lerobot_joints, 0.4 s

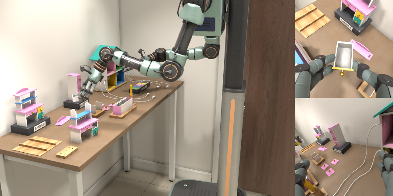R joints -10 15 97 86 -40 29, 528 -170 176, 73 64 -26, 57 -77 -28, 126, tips 0 -75 146, 12 74 147, -12 74 147. L joints 11 7 95 -9 -76 126, 591 341 158, 50 27 -82, 56 -83 7, 30, tips 0 22 145, 12 -23 147, -12 -27 146. Torso joints 849. Base. Camera -157 1837 682, 26 -91 -31, -96 -27 -1
{"right_j1.pos": -10.4, "right_j2.pos": 15.0, "right_j3.pos": 96.7, "right_j4.pos": 86.2, "right_j5.pos": -40.5, "right_j6.pos": 28.7, "right_grip.pos": 100, "right_thumb_x.pos": 0.0, "right_thumb_y.pos": -74.9, "right_thumb_z.pos": 145.6, "right_index_x.pos": 11.5, "right_index_y.pos": 73.6, "right_index_z.pos": 146.7, "right_middle_x.pos": -11.5, "right_middle_y.pos": 73.6, "right_middle_z.pos": 146.7, "left_j1.pos": 11.1, "left_j2.pos": 7.4, "left_j3.pos": 95.4, "left_j4.pos": -8.8, "left_j5.pos": -75.8, "left_j6.pos": 125.6, "left_grip.pos": 23, "left_thumb_x.pos": 0.0, "left_thumb_y.pos": 21.8, "left_thumb_z.pos": 145.3, "left_index_x.pos": 11.5, "left_index_y.pos": -23.0, "left_index_z.pos": 146.9, "left_middle_x.pos": -11.5, "left_middle_y.pos": -26.9, "left_middle_z.pos": 146.0, "t1.pos": 848.9, "forward.pos": 0.0, "left.pos": 0.0, "turn_left.pos": 0.0}

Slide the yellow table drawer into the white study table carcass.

{"right_j1.pos": -10.4, "right_j2.pos": 15.0, "right_j3.pos": 96.7, "right_j4.pos": 86.2, "right_j5.pos": -40.5, "right_j6.pos": 28.7, "right_grip.pos": 100, "right_thumb_x.pos": 0.0, "right_thumb_y.pos": -74.9, "right_thumb_z.pos": 145.6, "right_index_x.pos": 11.5, "right_index_y.pos": 73.6, "right_index_z.pos": 146.8, "right_middle_x.pos": -11.5, "right_middle_y.pos": 73.6, "right_middle_z.pos": 146.8, "left_j1.pos": -3.4, "left_j2.pos": 31.2, "left_j3.pos": 113.8, "left_j4.pos": 15.6, "left_j5.pos": -77.3, "left_j6.pos": 120.6, "left_grip.pos": 12, "left_thumb_x.pos": 0.0, "left_thumb_y.pos": 12.7, "left_thumb_z.pos": 142.5, "left_index_x.pos": 11.5, "left_index_y.pos": -12.0, "left_index_z.pos": 142.9, "left_middle_x.pos": -11.5, "left_middle_y.pos": -23.7, "left_middle_z.pos": 145.2, "t1.pos": 848.9, "forward.pos": 0.1, "left.pos": 0.0, "turn_left.pos": 0.0}
